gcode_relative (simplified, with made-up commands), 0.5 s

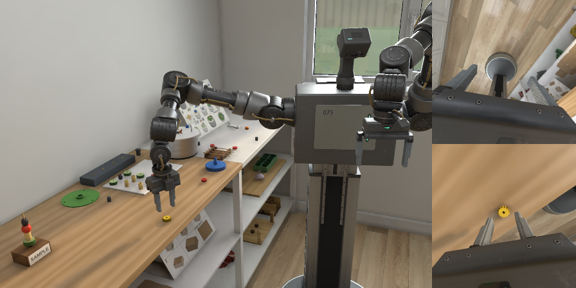R 340 -627 60, 0 0 -100, -73 68 0, 45. L 454 56 300, 0 0 -100, 0 -100 0, 110. Base. Camera 1528 -206 743, -92 -18 -34, -17 98 -4

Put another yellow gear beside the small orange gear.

T1 G91 G1 X0.7 Y0.3 Z-2.1 A-0.3 B0.0 C-0.2 S45.4
